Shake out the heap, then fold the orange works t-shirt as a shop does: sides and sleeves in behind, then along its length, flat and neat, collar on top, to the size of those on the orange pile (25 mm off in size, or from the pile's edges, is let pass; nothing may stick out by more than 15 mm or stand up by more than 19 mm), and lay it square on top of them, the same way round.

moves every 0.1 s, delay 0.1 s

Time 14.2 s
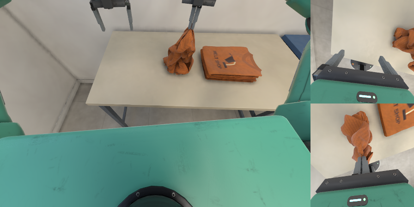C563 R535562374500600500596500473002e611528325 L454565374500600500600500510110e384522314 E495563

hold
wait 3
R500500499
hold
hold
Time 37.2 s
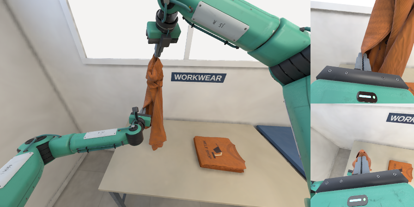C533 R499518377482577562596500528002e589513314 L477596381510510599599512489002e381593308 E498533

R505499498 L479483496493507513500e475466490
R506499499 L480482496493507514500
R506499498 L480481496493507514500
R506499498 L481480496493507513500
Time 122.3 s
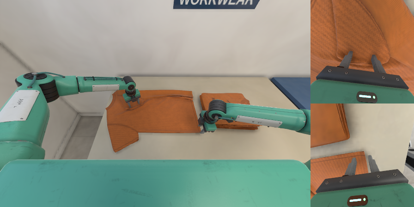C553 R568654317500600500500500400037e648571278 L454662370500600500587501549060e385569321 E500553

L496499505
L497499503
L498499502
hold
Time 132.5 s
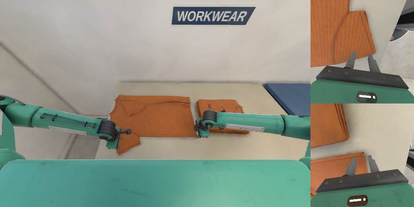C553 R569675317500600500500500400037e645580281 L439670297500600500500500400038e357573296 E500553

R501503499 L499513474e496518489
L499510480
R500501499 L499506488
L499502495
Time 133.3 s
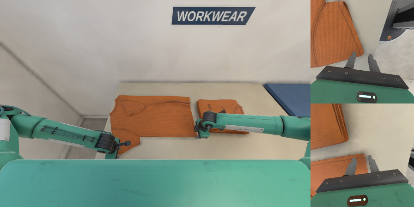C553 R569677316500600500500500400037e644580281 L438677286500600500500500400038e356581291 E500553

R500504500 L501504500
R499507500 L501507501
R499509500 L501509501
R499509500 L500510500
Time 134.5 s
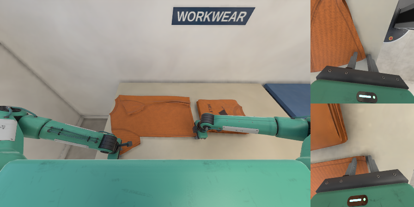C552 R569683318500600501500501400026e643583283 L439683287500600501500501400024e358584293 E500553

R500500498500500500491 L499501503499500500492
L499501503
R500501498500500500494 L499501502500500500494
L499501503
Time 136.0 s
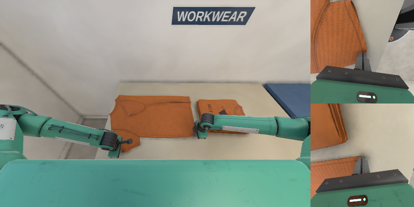C552 R569682317500600500500500400003e643583282 L439683290500600500500500400002e358583293 E500553

R501495492 L500493498
R501495493 L500494499
R501497494 L500495499
hold
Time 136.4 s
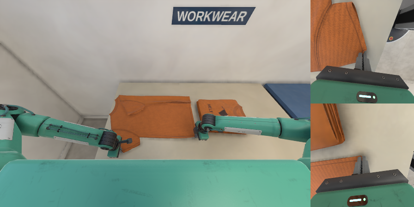C553 R569681315500600500500500400003e644582281 L439681290500600500500500400002e357582293 E500553

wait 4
R500499499 L500500499
hold
hold
L500500499
hold
R500499499 L500499500
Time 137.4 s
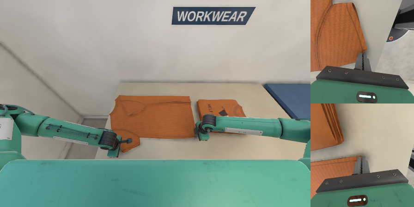C553 R570681314500600500500500400003e644582280 L439680290500600500500500400002e357582293 E500553

R500496501 L500493503
R500492502 L500486507
R500489505 L500478512e498483504
R500487507 L500473516e498479505
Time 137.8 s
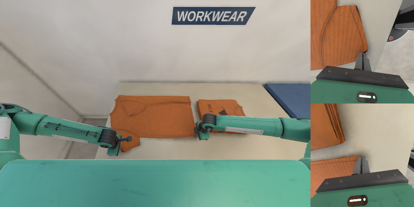C553 R570679315500600500500500400003e644582280 L439677292500600500500500400002e357580293 E500553

R500486510 L500472519
R499486510 L499473521
R500487510 L499474521
R500487511 L500475522
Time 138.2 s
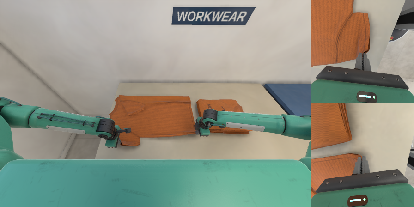C553 R569674319500600500500500400003e645580281 L439666300500600500500500400002e355572294 E500553

R500488512 L500475524
R500488512499500500500 L500476525499500500500
R500489512497500500500e496494510 L500477525
R499489512496499500500e495494512 L500477524498500500500
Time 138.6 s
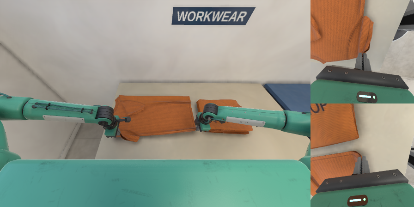C553 R570669324500600499500499400003e644578282 L439656311500600499500499400002e355565295 E500553

R499489513496500500500e495494512 L500477525
R500489513496500500500 L500478525498500500500
R500489514496500500500 L500479526498500500500e507485509
R500490514496500500500 L501480526498500500500
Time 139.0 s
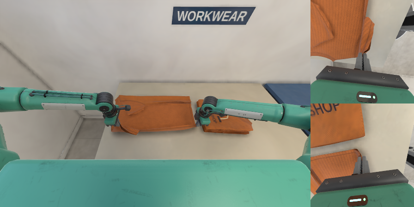C553 R569664330500600493500493400003e642575287 L439646321500600496500496400002e356559297 E500553

R500491515496500500500 L500481527
R500492515496500500500 L500483528498500500500
R499493516496500500500 L500486530498500500500
R500495516495500500500 L500489531498500500500
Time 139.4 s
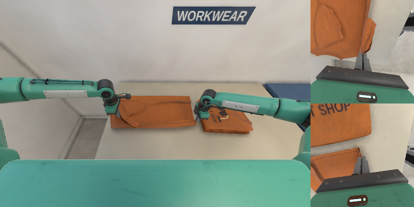C553 R569661336500599487500487401003e640574291 L439639334501600493500493400002e358554300 E500553

R500497516495500500500 L500496531498500501500
R500499516495500500500 L501500532498500500500e517499517
R500502516494500500500 L500505532498500500500
R500504515494500500500 L500508531498500500500
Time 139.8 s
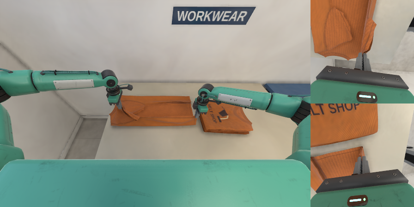C553 R569661343500598479500479402003e636575296 L439638347500599490500490401002e363554305 E500553

R499505514494500500500 L500513530498500500500
R500505514495500500500 L500514529498500500500
R500506513495500500500 L500515528498500500500
R500506513495500500500 L501515528498500500500
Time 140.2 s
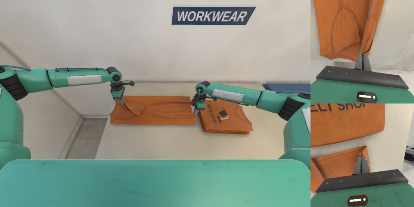C553 R570663350500596471500471404003e630577301 L439644360500599486500486401002e370557311 E500553

R500507513494500500500 L501517527498500500500e524511517
R499508513493500500500 L500519527498500500500
R499509513494500500500 L500521525
R500509512495500499500 L500523523499500500500
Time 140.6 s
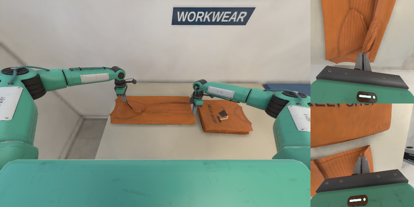C553 R569667355499593462500462407003e623580307 L439652371500598482500482402002e379562317 E500553

R500509511495500499500 L500524521
R500510510495500500500 L500525520499500500500
R499511510494500500500 L500526519
R500511509494500500500 L500527518499500500500
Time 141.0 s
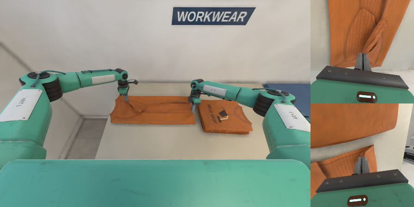C553 R570672360500589455500455411003e616583312 L439663380500598480500480402002e388569322 E500553

R500512509495500500500 L500528517e530520510
R500512509496500500500 L500528515
R499510506497499500500 L500521511
R499507503498499500500 L500515506
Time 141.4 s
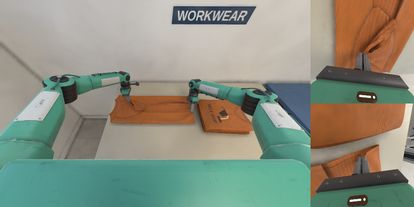C553 R569676364499586449500449414003e607587316 L439674387500598479500479402002e398577325 E500553

R500503501 L499507502
R500500500 L500502499
hold
hold
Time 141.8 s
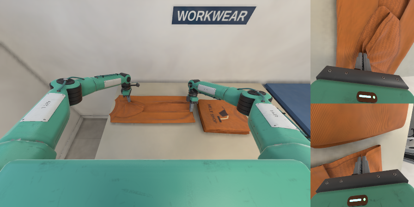C553 R569678365500585447500447415003e604589317 L439677389500598479500479402002e402580325 E500553

hold
hold
L499498499
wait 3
R500499499 L500499500
L500500502
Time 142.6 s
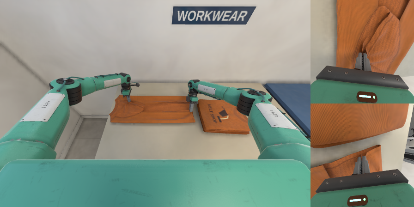C553 R569678365500585448500448415003e603589317 L439677389500598479500479402002e402580325 E500553

R500500500 L500501504
R500500501 L500501505
L500500504
R499500500 L500500503
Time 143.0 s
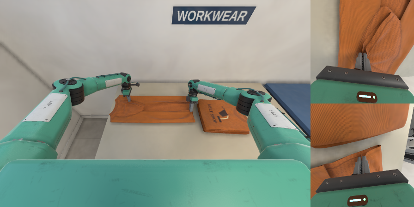C553 R569678366500585448500448415003e603589318 L439677391500598479500479402003e404581326 E500553

hold
R500499499
hold
hold
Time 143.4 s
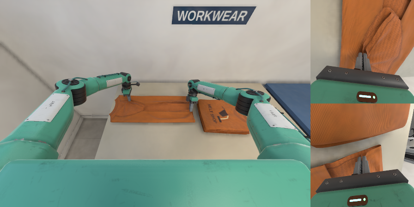C553 R569678366500585448500448415003e602589318 L439678392500598479500479402003e405582326 E500553

R500497499500500500513 L500498499500500500513
R500495499 L500497499
hold
hold
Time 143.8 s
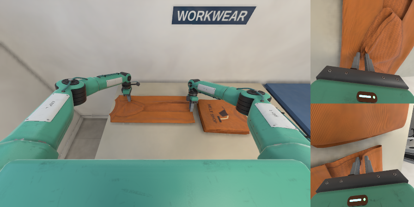C553 R569677366500585448500448415016e603589318 L439677392500598479500479402016e405582326 E500553

R499499498
hold
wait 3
R500498505 L499498506
R501496512500500500503 L499496513500500500503
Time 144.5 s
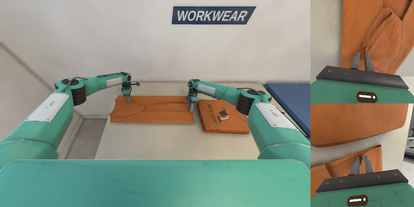C553 R569677366500585447500447415016e603589318 L439677392500598479500479402016e405582326 E500553

R500493519502500500500 L500493515501500500500
R499490521505500499500 L501490512503500500500
R497489517510500499500 L503487507506500500500
R497490511514500500505 L504486502508500500500
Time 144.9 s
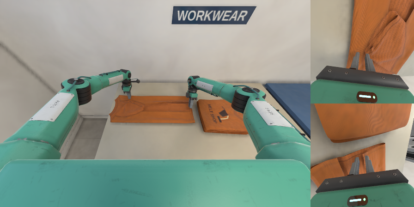C553 R569675374500587451500451413019e598588320 L439674398500598482500482402019e410582327 E500553

R496489508517500500500 L506484499509500500500e485485500
R495487508517500500503 L508482498508500500500
R493485509516500500500 L509479499508500500500
R493483510516500500500 L510478499508500500500
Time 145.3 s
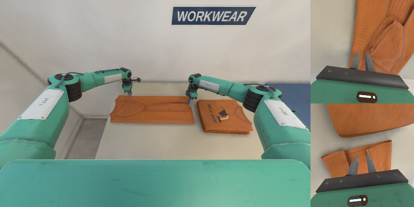C553 R567671379500596473500473404027e607583318 L442668399500600493500493400019e403576327 E500553

R491481510516500501500 L511475499509500500500
R492480508515500501503 L511475497508500500500
R493483506512500500500 L510478496507500500500e494484500
R495488504509500500500 L507485497505500500500
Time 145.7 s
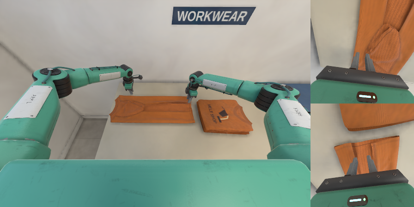C553 R564663383500600494500494400030e615578314 L447659399500600505500505400019e396568326 E500553

R497493502 L504492498
R499497500502501500500
hold
R500499498500500500500
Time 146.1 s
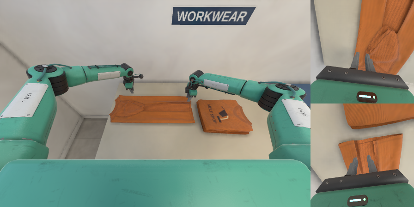C553 R563661384500600501500501400030e617576313 L448656398500600509500509400019e395565326 E500553

hold
R500498499e497500503 L499498499e502504501
Re498502503 Le501505501
Re499505502 Le500507501
Re500509501 Le500508500
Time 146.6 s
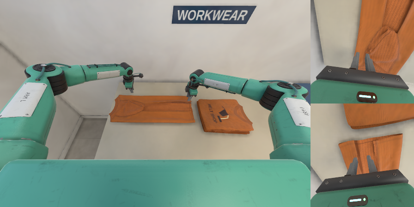C553 R563659384500600500500500400030e617574313 L448654398500600509500509400019e395563326 E500553

Re501510501 Le499509500
Re501511501 Le499511500
Re501512501 Le499512500
Re500512501 L500498499e499511500
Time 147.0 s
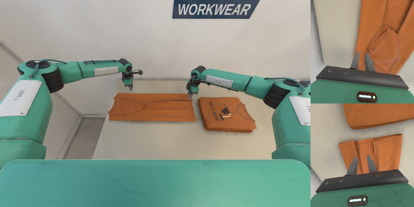C553 R563652384500600500500500400030e619570313 L448647398500600509500509400019e393559325 E500553

Re500511501 Le500510500
Re500510501 L500499498e500510500
R500500499e499509502 Le501509501
Re498506502 L500500499
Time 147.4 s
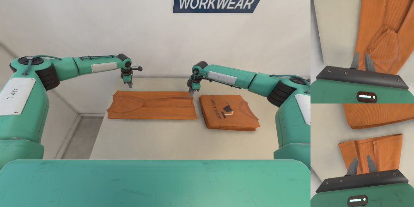C553 R563645384500600500500500400030e620567313 L448640398500600509500509400019e392556325 E500553

L500500499
hold
hold
hold
B500501500
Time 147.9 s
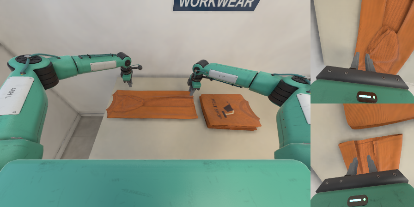C553 R563643384500600500500500400030e620567313 L448638398500600509500509400019e392555325 E500553

B502509500
B504524500
B507540500
B509548500
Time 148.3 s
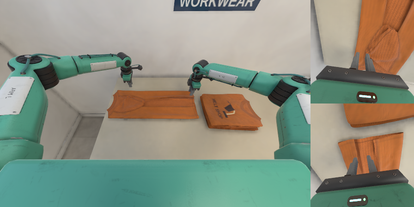C553 R562644384499600500500500400030e618567313 L447638399499600509500509400019e389555325 E500553

B509549500
B508543500
B505530500
hold
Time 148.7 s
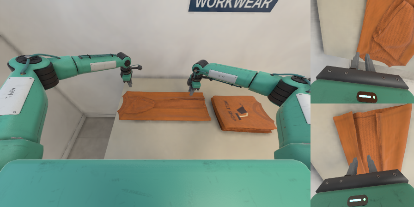C553 R564643384500600500500500400030e622567312 L449639398500600508500508400019e393555325 E500553

hold
L504497498
hold
hold
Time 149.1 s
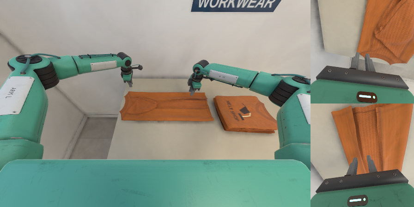C553 R563643384500600500500500400030e620567313 L448638398500600509500509400019e391555325 E500553

hold
hold
hold
hold
